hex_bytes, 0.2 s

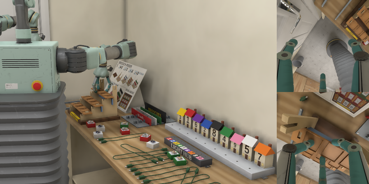R -230 520 2148, -9 99 9, 42 12 -90, 56, tips 0 -35 146, 32 17 147, -32 17 146. L -617 326 2143, 0 100 0, 100 0 9, 142, tips 0 82 147, 71 -41 147, -71 -41 147. Base. Camera 666, 0 24 97, 100 -1 0

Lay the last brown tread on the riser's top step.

802809840800800800A30800800800800800800800800800800800800800800800000800800800800800800800800800800800800
